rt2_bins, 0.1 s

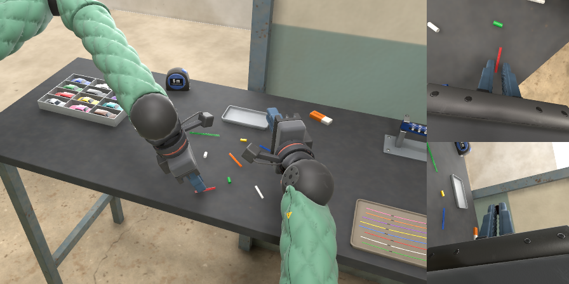R 817 97 170, 24 97 0, 1 -1 100, 6. L 651 111 28, 38 -6 -92, -15 -99 0, 15. Camera 415 -502 662, 32 72 -62, 91 -41 0

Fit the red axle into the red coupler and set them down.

0 128 128 128 128 128 128 255 129 128 126 128 128 128 220
